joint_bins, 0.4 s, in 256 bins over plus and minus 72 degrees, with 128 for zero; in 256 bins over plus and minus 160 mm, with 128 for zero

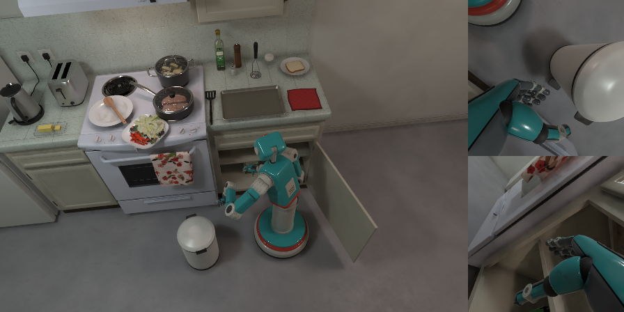R joints -4 9 -23 130 -7 -43 6, 333 -38 480, 39 14 -91, 85 31 42, 63, tips 10 -8 81, 14 70 82, 3 70 83, -8 70 80, -19 69 68. L joints 40 50 -51 112 17 -101 -73, 345 270 460, 42 84 -34, 23 27 94, 44, tips 10 -4 82, 14 -58 82, 3 -58 83, -8 -58 80, -18 -60 72. Torso joints 8. Camera -499 966 2346, 42 -45 -79, -77 -64 -5

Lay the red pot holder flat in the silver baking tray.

128 128 128 127 128 128 128 255 128 128 128 128 128 128 128 128 128 128 128 128 128 128 128 130 128 125 127 129 129 129 177 128 128 128 128 128 128 128 128 128 128 128 128 128 128 128 133
